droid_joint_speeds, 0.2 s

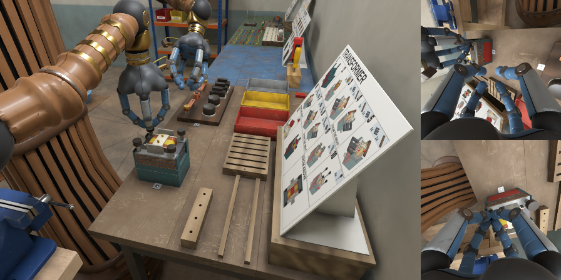R joints 37 59 -100 133 60 -104 152, 409 -31 158, 0 0 -100, 54 -84 0, 6, tips 0 -12 176, 14 -1 177, 0 13 177, -14 1 177. L joints 89 71 -112 134 92 -54 -2, 442 173 205, 6 -70 -71, -75 44 -50, 35, tips 0 28 179, 27 0 179, 0 -28 179, -28 0 178. Torso joints 471. Base. Camera 788 -573 542, -27 77 -58, 95 32 0

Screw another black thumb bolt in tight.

[-0.04, 0.03, 0.04, 0.02, 0.05, -0.05, -0.06, 1.00, 0.000, -0.083, 0.047, 0.115, 0.000, 0.077, 0.000, 0.120, 0.077, -0.120, 0.000, 0.077, 0.01, 0.00, 0.00, 0.01, 0.00, 0.00, 0.00, 0.82, 0.000, 0.000, 0.000, 0.000, 0.000, 0.000, 0.000, 0.000, 0.000, 0.000, 0.000, 0.000, 0.001, 0.000, 0.000, 0.00]
